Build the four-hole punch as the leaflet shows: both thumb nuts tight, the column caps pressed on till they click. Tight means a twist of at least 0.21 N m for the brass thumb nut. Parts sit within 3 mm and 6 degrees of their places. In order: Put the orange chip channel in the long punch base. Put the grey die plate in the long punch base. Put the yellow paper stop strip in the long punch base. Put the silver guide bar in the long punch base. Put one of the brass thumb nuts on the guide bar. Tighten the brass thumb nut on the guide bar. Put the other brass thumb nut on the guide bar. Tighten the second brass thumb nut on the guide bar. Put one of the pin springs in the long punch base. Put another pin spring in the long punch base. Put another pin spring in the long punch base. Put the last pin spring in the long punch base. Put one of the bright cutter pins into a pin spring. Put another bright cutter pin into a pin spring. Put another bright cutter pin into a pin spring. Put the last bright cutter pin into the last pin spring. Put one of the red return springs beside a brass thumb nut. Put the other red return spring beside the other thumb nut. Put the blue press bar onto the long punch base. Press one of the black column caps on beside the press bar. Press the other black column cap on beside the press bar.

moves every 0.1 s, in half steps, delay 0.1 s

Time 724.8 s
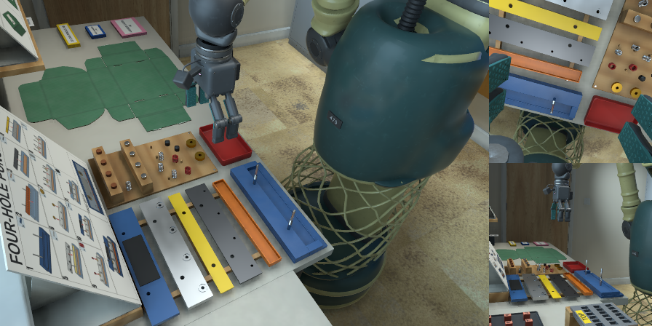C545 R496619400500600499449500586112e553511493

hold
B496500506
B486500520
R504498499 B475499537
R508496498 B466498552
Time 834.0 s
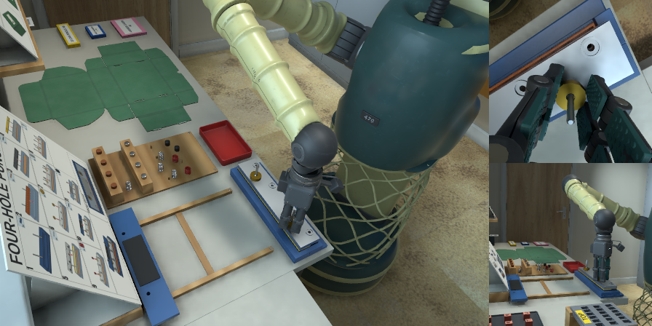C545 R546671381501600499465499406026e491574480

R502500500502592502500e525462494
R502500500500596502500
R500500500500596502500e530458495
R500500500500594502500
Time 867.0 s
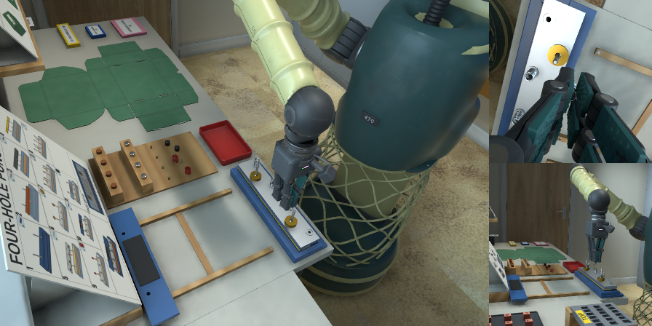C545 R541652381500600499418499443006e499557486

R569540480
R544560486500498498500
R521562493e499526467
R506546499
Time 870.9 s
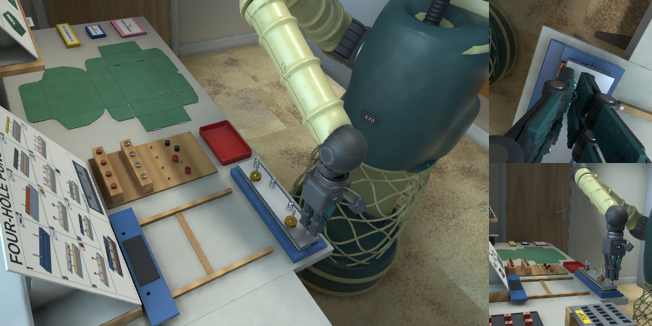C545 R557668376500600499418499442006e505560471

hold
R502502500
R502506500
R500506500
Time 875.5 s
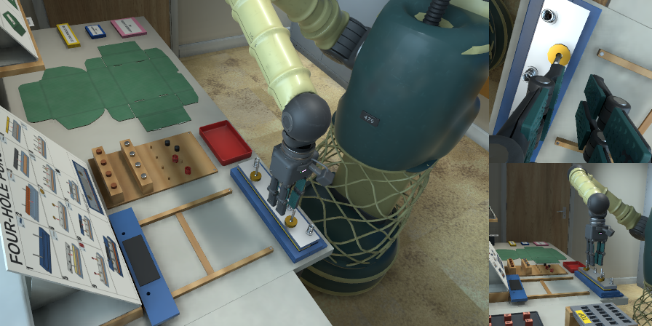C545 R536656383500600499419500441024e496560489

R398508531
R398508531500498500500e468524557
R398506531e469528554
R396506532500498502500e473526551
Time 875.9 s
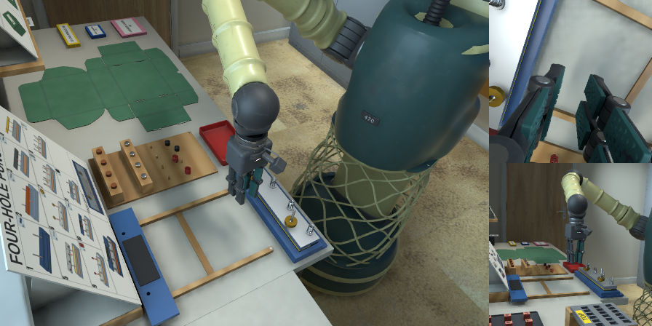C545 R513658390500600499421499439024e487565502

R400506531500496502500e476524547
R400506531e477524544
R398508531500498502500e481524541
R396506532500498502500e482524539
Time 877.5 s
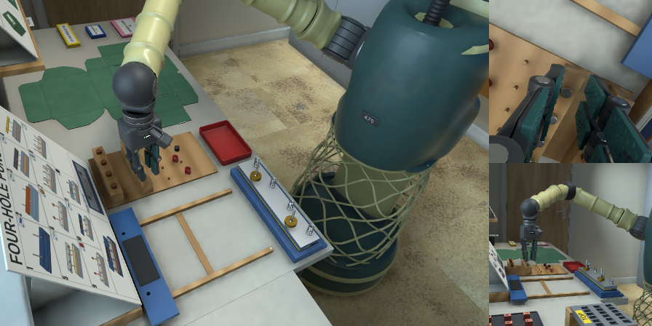C545 R457666408499600499423499436024e476580523

R502532500
R502514502
hold
hold
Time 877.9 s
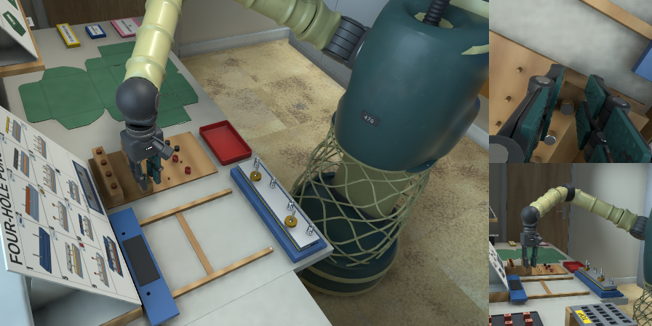C545 R458673408499600500423499436024e475583522

R500500498500498500476
hold
hold
hold
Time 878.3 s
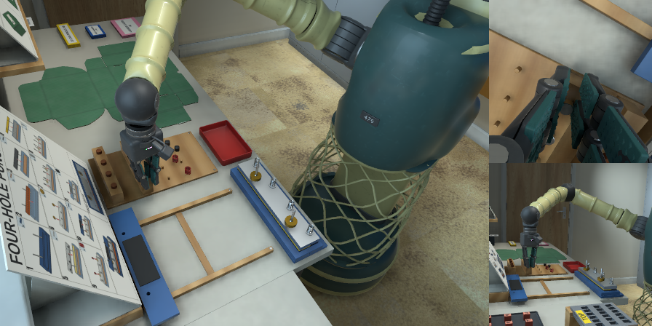C545 R457673408499600500424499435013e475583521

R502488500e497504507
R502470500
R502454502
R502442500
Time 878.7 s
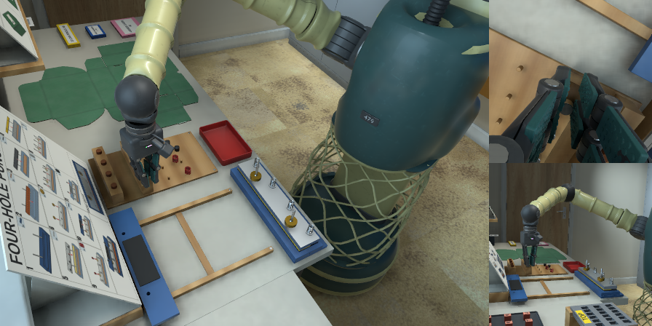C545 R457670408499600499424499435013e475582522

R521444503
R556456514e510476524
R583470522500498500500e509478531
R596482525500496500500e511478528
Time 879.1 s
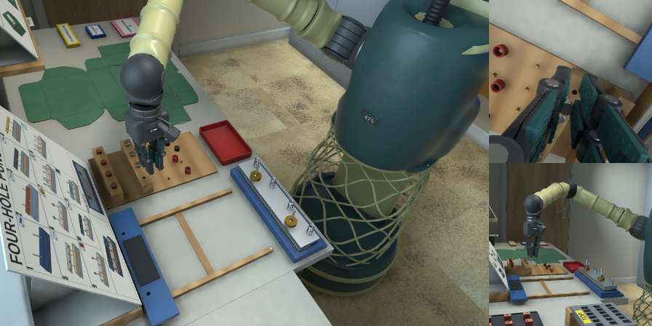C545 R463659409499600499424499435013e477577526

R602490524e509480523
R604492525502496498500e510480518
R604494525502496498500e510480516
R604494525500496498500e511480512
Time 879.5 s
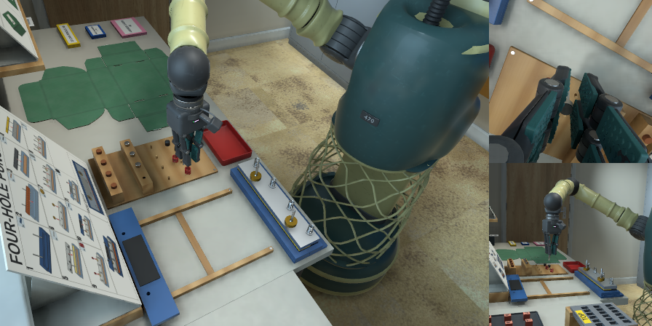C545 R485656415498600499426498433013e480572531

R604494525500496498500e512478508
R604492525502496498500e513478503
R604494525502496498500e514478497
R602496524e513478493
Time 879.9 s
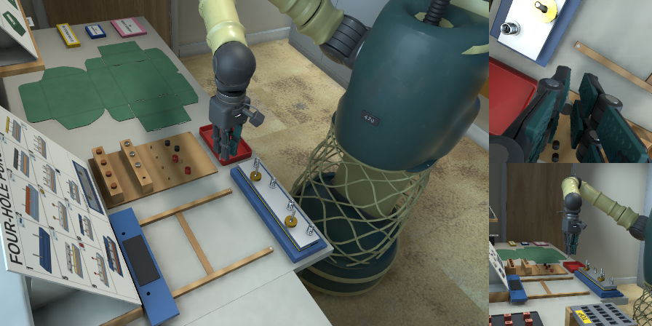C545 R508655420499600498428498431013e483567533

R593502522502496500500e510480490
R576510518
R550512511
R522506505500500498500
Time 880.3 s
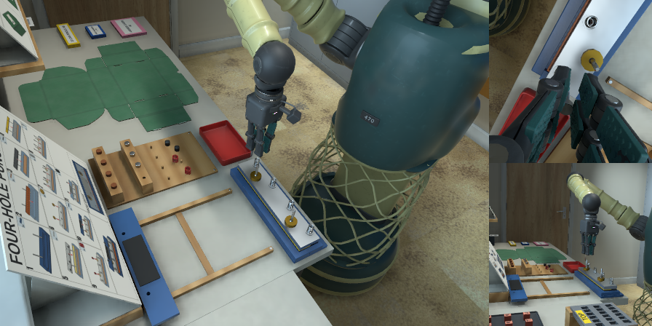C545 R527655425498600499430498429013e485562531

hold
hold
hold
R502510498
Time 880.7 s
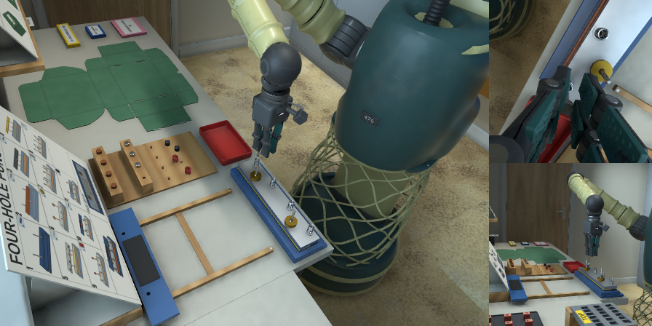C545 R530656426499600499430499429013e486562531

R502522498
R502528498
R500530500
R500528500e490516492
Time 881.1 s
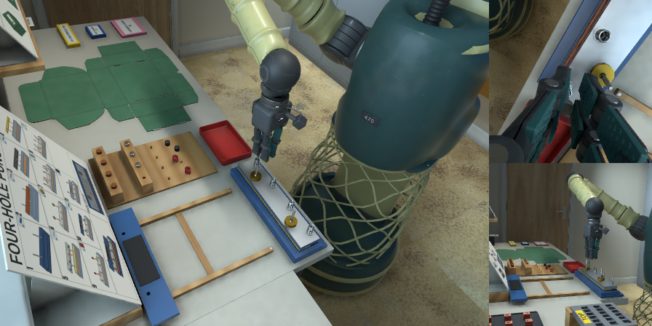C545 R530660425499600499430499429013e485562529

R500526500e490516492
R500522500
R502512500
R502506500
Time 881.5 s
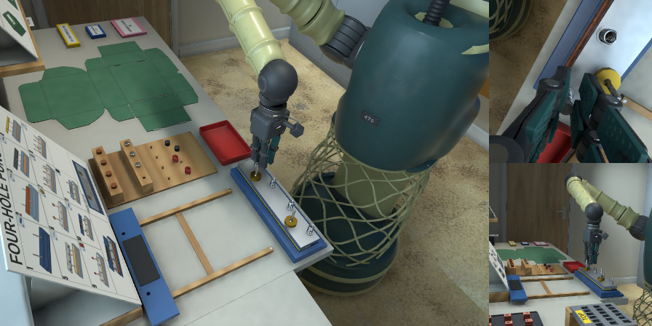C545 R530666425499600499430499429013e484565527

hold
hold
R500500500500500498514
R500500500500500498511
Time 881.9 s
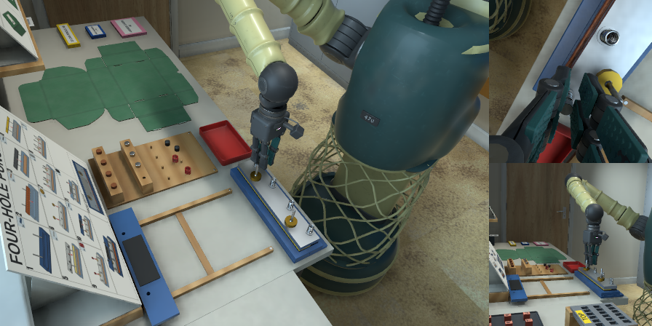C545 R530666425499600499430499429013e484565526

hold
R502500500
R502498500
R502488500
R498472500
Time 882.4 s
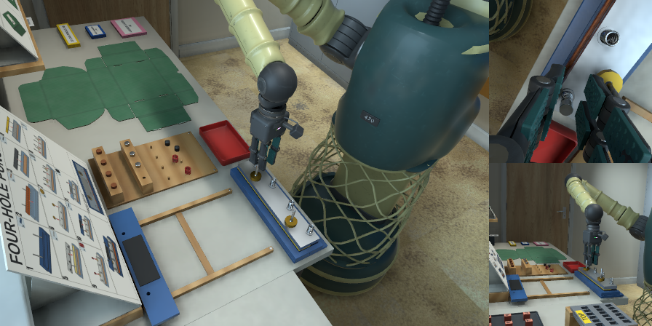C545 R530667425500600499430499429024e483565527

R485446499
R469428497e508488533
R437450492e497506531
R409486490e487522525
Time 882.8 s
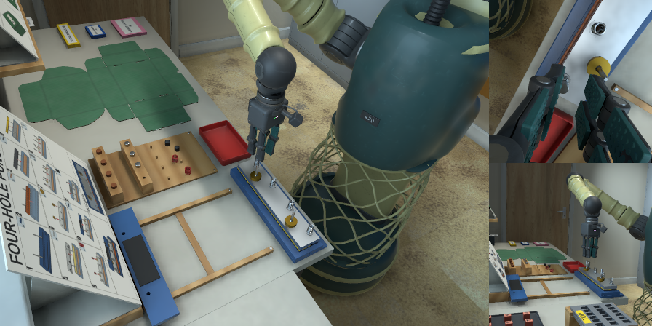C545 R527656425500600499430499429024e485563532

R397508489e482530520
R397512489e483532514
R397512489e486528509
R396514487e487526505
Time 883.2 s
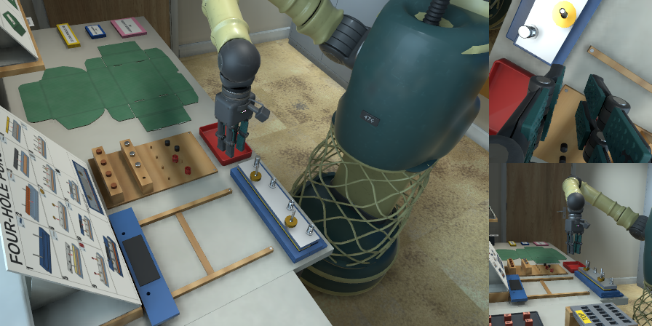C545 R506655423501600499430500429024e481569537

R397514489e486526503
R395514489e487524499
R397514489e488522494
R396514487e490522490
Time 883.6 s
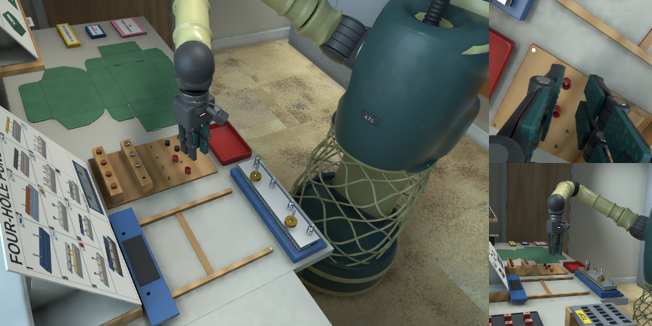C545 R483658421501600499430500429024e479574537

R396514487e489524486
R399514488
R418520492
R443526494
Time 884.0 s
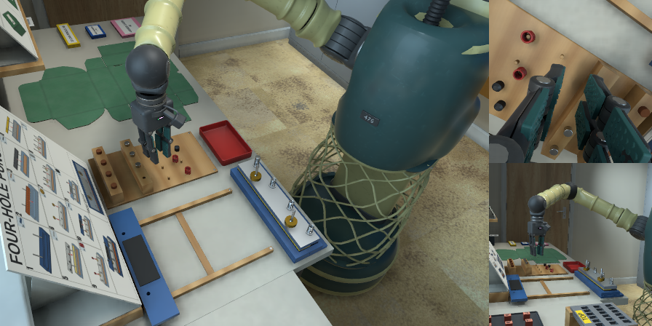C545 R460660418501600499429500429024e476579534

R470518496
R491506498
hold
hold
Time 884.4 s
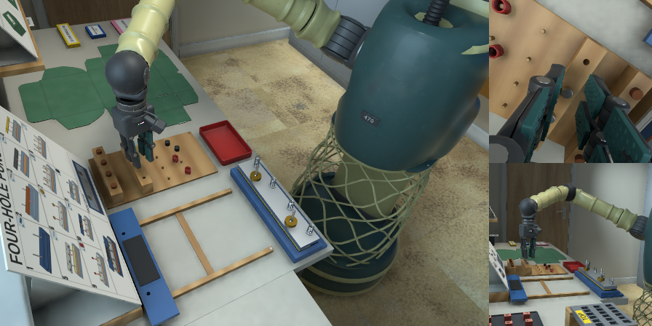C545 R452664418500600499429500429024e475582532

R500522500500500502500
R500542500e493518497
R502544500e491520498
R500530502e494514499
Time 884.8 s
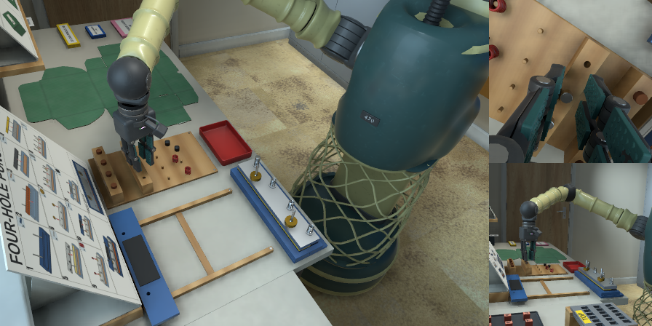C545 R452669418499600500429499429024e474583532

R502516500
hold
hold
hold
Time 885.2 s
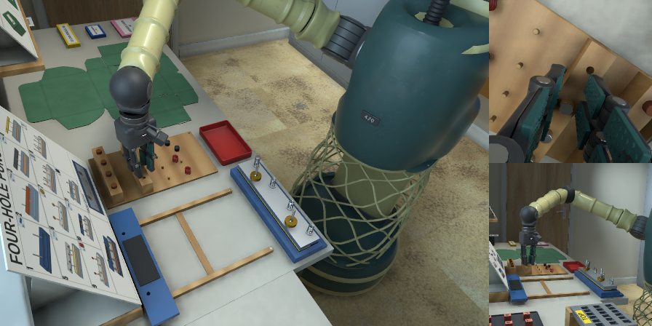C545 R452673418499600500429499429024e474585531

R500500500500500500476
hold
hold
hold
R502498500
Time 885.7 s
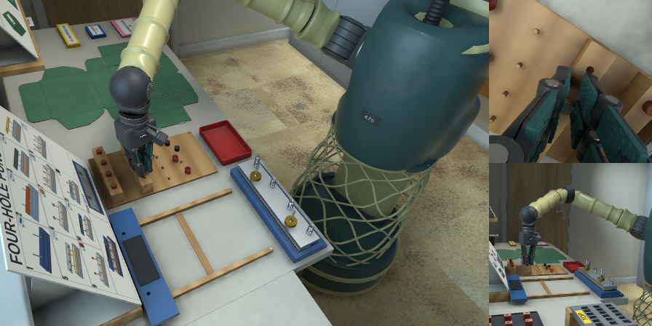C545 R452673418499600499429499429012e474585531

hold
R502488500
R500470500
R502452500
R502444500
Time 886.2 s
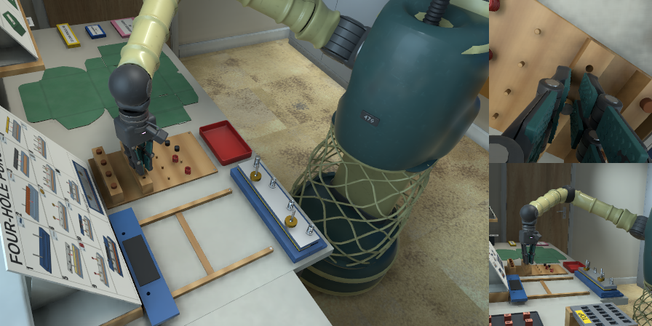C545 R452670418499600499429499429012e474584532

R520444498e510478508
R554452494e510478508
R580462492e511476504
R596474490
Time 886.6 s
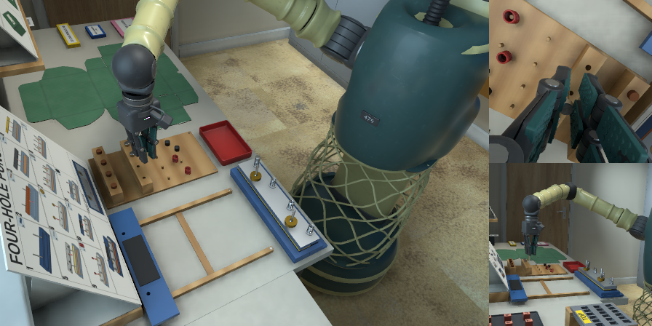C545 R457659417499600499429499429012e476579533

R600484489
R600486489
R602486489e511478487
R602484489e511478485
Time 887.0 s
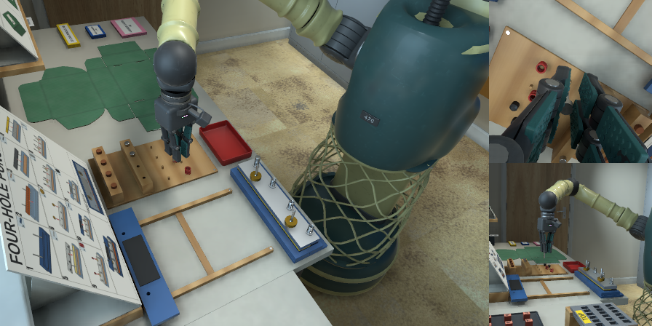C545 R479654415498600499429498429012e479572532

R600486489e514474480
R600486489e517472476
R600486489e519472473
R600486489e518472469
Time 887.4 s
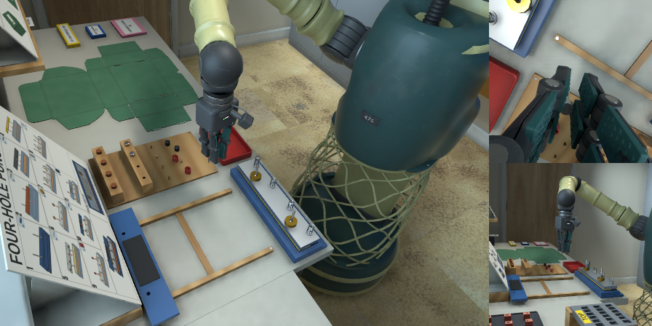C545 R501651413499600499430498429012e483566528

R602486489e521470466
R602486487e522470462
R598494490e522474460
R594508489e520478454
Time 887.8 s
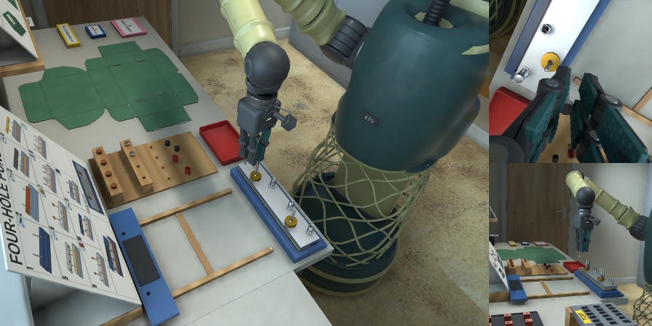C545 R523648410499600499430498429012e488559520

R576526491
R546542494
R522540497
hold
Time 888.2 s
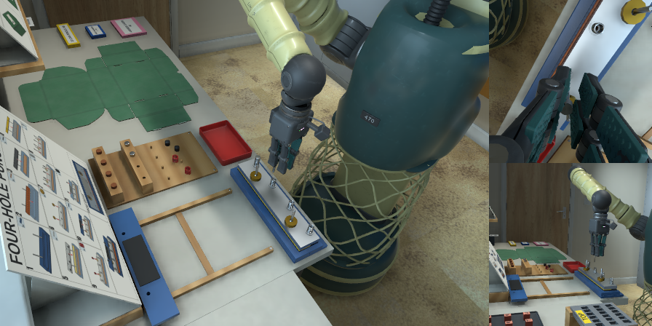C545 R539653408499600499430499429012e491556510

R502502500
hold
hold
R500512500
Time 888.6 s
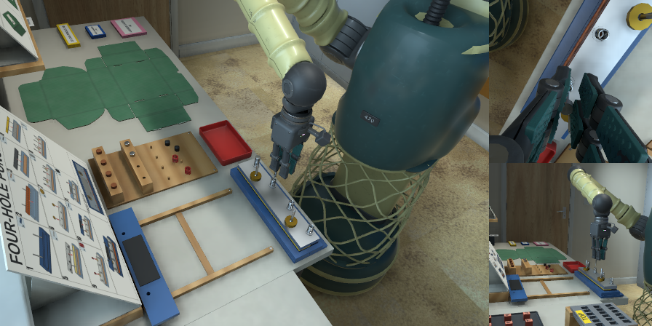C545 R540656408500600499430499429012e491557509

R500524500
R500530500e490516492
R500528498
R500528500
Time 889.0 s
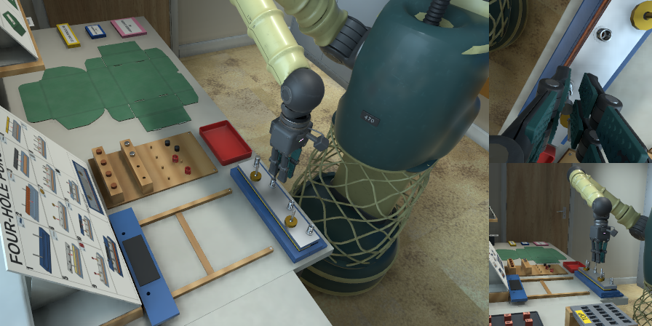C545 R540660408500600499430499429012e490558508

R502526500498500500500
R500522500
R500514500
hold
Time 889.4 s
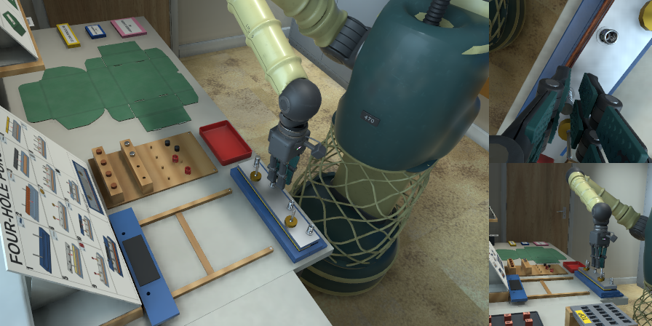C545 R540666408499600498430498429012e490560506

hold
hold
R500500500500500500514
R500500500500500500511
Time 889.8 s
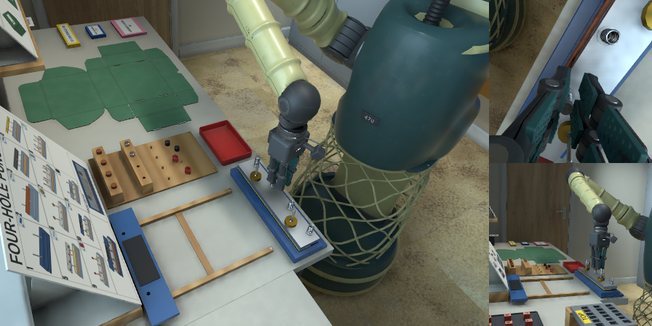C545 R540666408499600498430498429012e490560506

hold
hold
R500494500
R500482500
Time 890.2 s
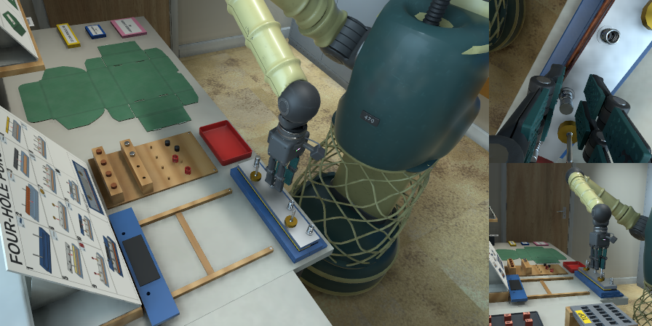C545 R540666408499600498430498429024e489560506

R490462502e499494523
R469438507e496494544
R439440512e489500558
R414466518e481514562
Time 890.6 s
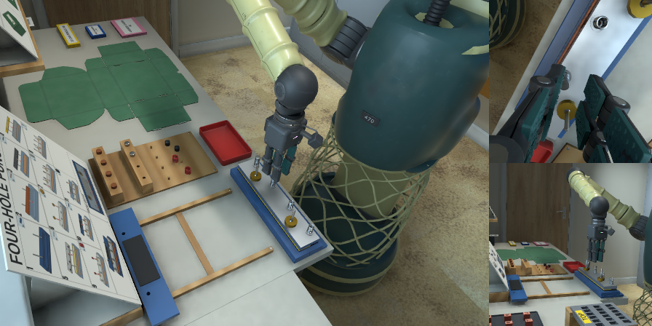C545 R535656409499600498430498429024e489559511

R398494519e476526557
R392506521e475532553
R394510520e478532548
R396512520e481532543
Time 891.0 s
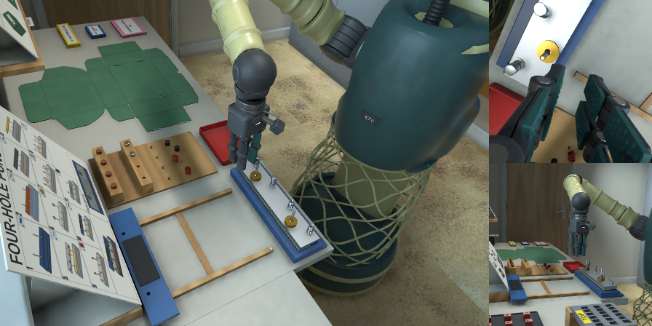C545 R513655414500600498430499429024e484564524

R394512520e482532539
R394512520e484530537
R396512520e485528532
R396510520e486530528
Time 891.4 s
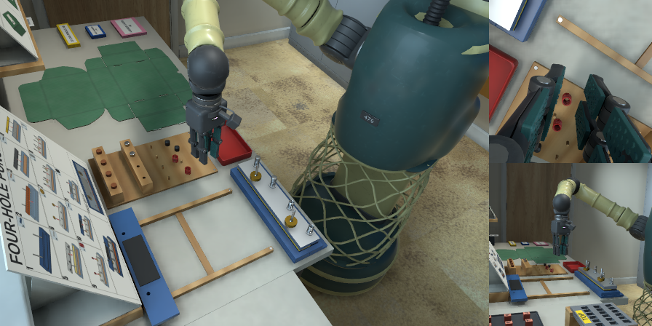C545 R490657419500600498430499429024e480571534

R394510520
R394512520
R396510520e491522514
R400510519e490526510
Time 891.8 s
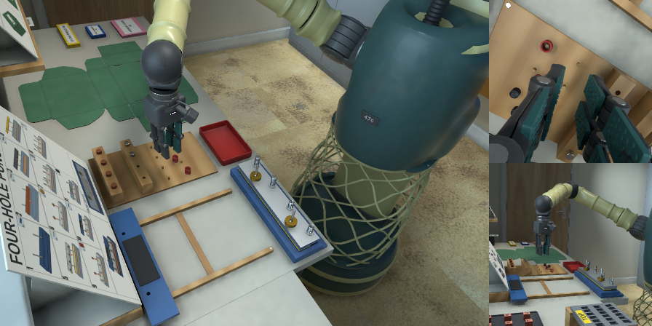C545 R466660423500600499429499429024e477577540

R409516517e489526507
R427522515
R453518509
R480508502
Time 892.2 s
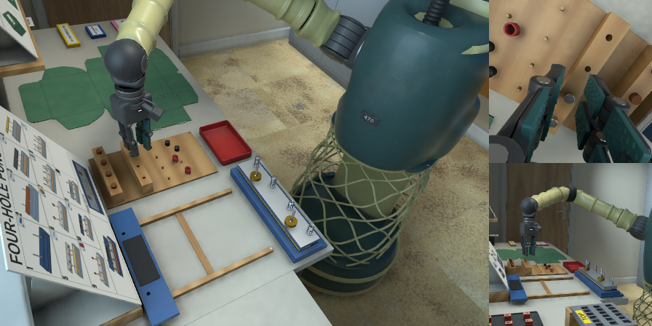C545 R448664427500600499429499429024e475583542

hold
hold
hold
R502522500
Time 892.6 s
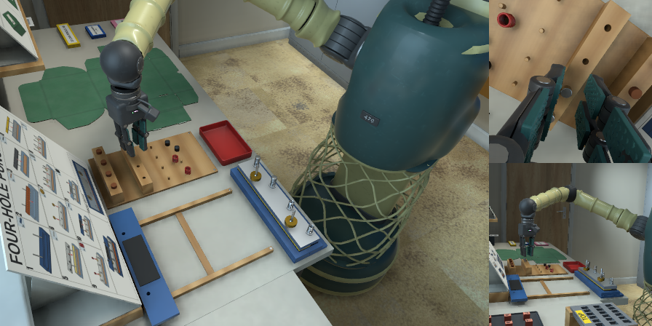C545 R446664427499600499429498429024e475583541

R504542499
R502542500
R502530500
R502516500e495510497
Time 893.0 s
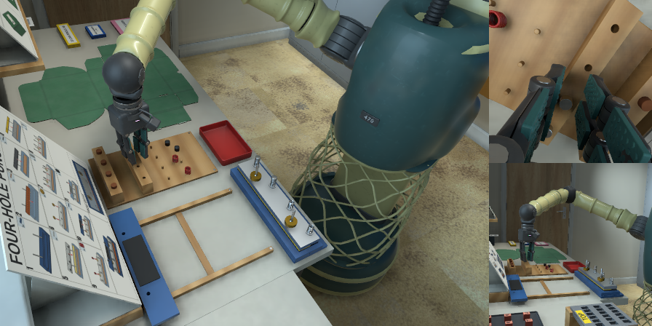C545 R447672427499600499429499429023e474585540

Re498506498
hold
hold
R502498500502500502476
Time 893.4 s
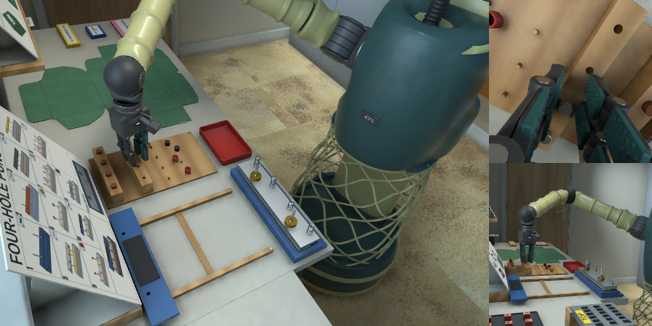C545 R447673427499600499429499429023e474586540

hold
R502498500500500500500
hold
R500496500
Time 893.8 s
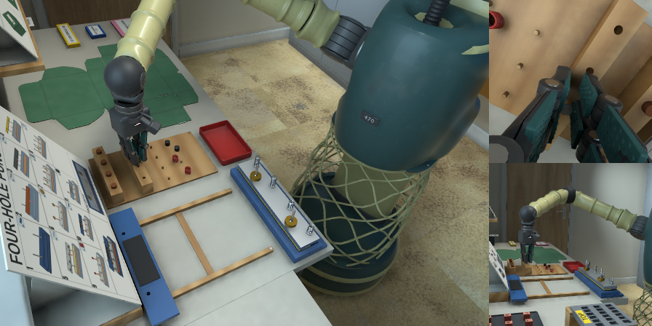C545 R447673427499600499429499429012e474586540

R502480500
R502460500
R502448500e506488507
R508444498e506486507
